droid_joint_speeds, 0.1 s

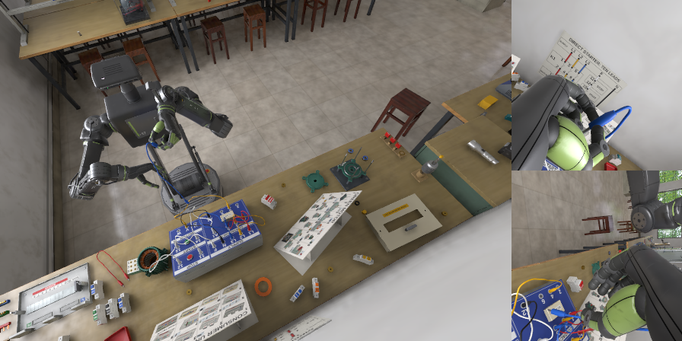R joints 76 27 -41 97 100 -86 -70, 473 -22 1146, 48 35 -81, -59 81 0, 25, tips 15 27 124, 21 66 126, 4 67 125, -13 67 122, -27 69 110. L joints 90 21 -33 110 39 -96 119, 515 55 1393, 55 -80 -23, -83 -56 0, 0, tips 18 -38 105, 19 -58 107, 6 -45 63, -10 -43 56, -22 -41 51. Torso joints 412. Base. Camera 1095 180 2018, -47 19 -86, 44 90 -4

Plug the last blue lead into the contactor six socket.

[0.01, -0.01, -0.01, 0.01, -0.01, 0.00, 0.01, 0.74, 0.000, 0.000, 0.000, 0.000, 0.000, 0.000, 0.000, 0.000, 0.000, 0.000, 0.000, 0.000, 0.000, 0.000, 0.000, 0.00, 0.01, 0.01, 0.01, 0.01, 0.00, 0.00, 1.00, 0.000, 0.000, 0.000, 0.000, 0.000, 0.000, 0.000, 0.000, 0.000, 0.000, 0.000, 0.000, 0.000, 0.000, 0.000, 0.000, -0.003, 0.003, 0.00]
